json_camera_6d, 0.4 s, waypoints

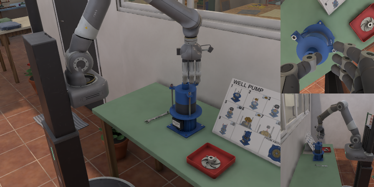R 244 -76 1372, 8 89 45, -8 45 -89, 22, tips 0 -24 176, 30 21 178, 0 21 178, -30 21 178. Camera 891, -8 -89 -45
{"arm": {"position": [0.244, -0.076, 1.372], "rotation": [0.994, -0.036, -0.106, -0.079, 0.453, -0.888], "gripper": 0.022, "thumb": [0.000, -0.024, 0.176], "index": [0.030, 0.021, 0.178], "middle": [0.000, 0.021, 0.178], "ring": [-0.030, 0.021, 0.178]}}

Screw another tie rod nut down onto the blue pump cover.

{"arm": {"position": [0.252, -0.086, 1.387], "rotation": [0.776, -0.339, 0.532, 0.626, 0.306, -0.718], "gripper": 0.022, "thumb": [0.000, -0.024, 0.176], "index": [0.030, 0.021, 0.178], "middle": [0.000, 0.022, 0.178], "ring": [-0.030, 0.021, 0.178]}}
